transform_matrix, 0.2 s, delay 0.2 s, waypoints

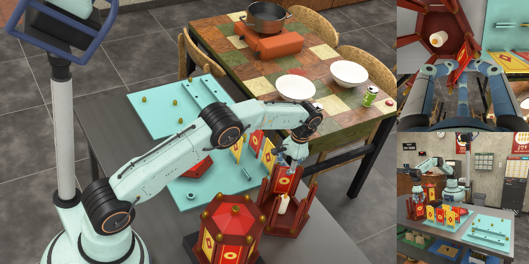R 657 0 994, -2 1 -100, 57 82 0, 19, tips 0 -18 146, 15 9 146, -14 9 146. Base. Camera -242 -743 2186, 40 60 -69, 87 -49 8
matrix: -0.822 0.570 -0.018 0.657 0.569 0.822 0.011 0.000 0.021 -0.001 -1.000 0.994; gripper: 0.019; thumb: 0.000 -0.018 0.146; index: 0.015 0.009 0.146; middle: -0.014 0.009 0.146
base: 0.000 0.000 0.000

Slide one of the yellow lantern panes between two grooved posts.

matrix: -0.822 0.570 -0.018 0.655 0.569 0.822 0.011 0.008 0.021 -0.001 -1.000 1.057; gripper: 0.029; thumb: 0.000 -0.023 0.146; index: 0.020 0.012 0.147; middle: -0.019 0.011 0.147
